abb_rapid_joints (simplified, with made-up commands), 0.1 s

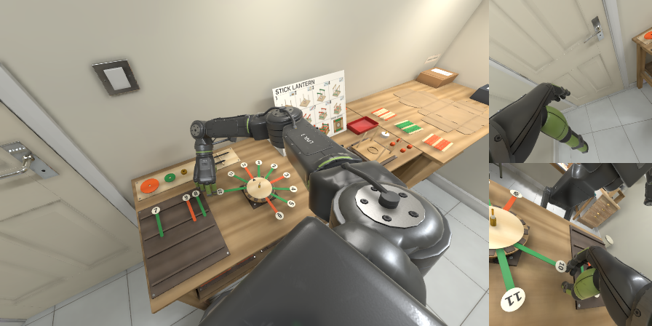R joints 74 35 -95 62 120 -91 -122, 451 -215 30, -4 3 -100, -81 58 5, 19, tips 15 30 124, 23 64 126, 7 64 125, -10 40 67, -22 39 60. L joints -24 73 69 114 86 -100 8, 325 494 343, 0 0 -100, -100 0 0, 96, tips 15 12 123, 21 -106 124, 4 -106 125, -13 -107 122, -28 -104 102. Torso joints 445. Base. Head -41 48. Camera 82 -50 607, 50 -44 -74, -66 -75 0
T_ROB_R: MoveAbsJ [73.6,35.1,-95.5,61.9,120.3,-90.6,-122.1], v10, fine, tool0;
T_ROB_R: g_MoveTo 18.5;
T_ROB_R: Set_thumb [15.3,30.2,124.3];
T_ROB_R: Set_index [22.9,63.8,125.8];
T_ROB_R: Set_middle [6.6,63.6,125.5];
T_ROB_R: Set_ring [-10.1,40.0,66.5];
T_ROB_R: Set_little [-21.5,39.3,59.8];
T_ROB_L: MoveAbsJ [-24.2,73.4,69.4,113.6,85.6,-99.7,8.1], v10, fine, tool0;
T_ROB_L: g_MoveTo 96.0;
T_ROB_L: Set_thumb [15.0,12.0,123.1];
T_ROB_L: Set_index [21.1,-105.6,124.2];
T_ROB_L: Set_middle [4.0,-106.2,125.3];
T_ROB_L: Set_ring [-12.6,-106.9,121.5];
T_ROB_L: Set_little [-28.2,-104.4,102.2];
Set_torso [445.2];
Set_base [0.0,0.0,0.0];
Set_head [-41.1,47.9];

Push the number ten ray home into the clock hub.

T_ROB_R: MoveAbsJ [73.4,35.2,-95.2,60.8,120.5,-90.6,-122.1], v50, fine, tool0;
T_ROB_R: g_MoveTo 18.8;
T_ROB_R: Set_thumb [15.4,29.8,124.4];
T_ROB_R: Set_index [23.9,62.8,124.8];
T_ROB_R: Set_middle [6.6,63.7,125.6];
T_ROB_R: Set_ring [-10.2,39.9,65.8];
T_ROB_R: Set_little [-21.6,39.4,59.5];
T_ROB_L: MoveAbsJ [-24.1,73.4,69.4,113.7,85.6,-99.8,8.2], v10, fine, tool0;
